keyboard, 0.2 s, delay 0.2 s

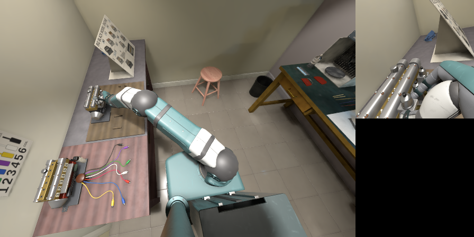R -544 667 524, -81 57 -12, -12 4 99, 10, tips 15 29 125, 15 65 126, 7 44 70. Base. Head -9 60. Camera 1709, 0 87 50, 100 0 0

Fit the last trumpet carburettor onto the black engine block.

> x10
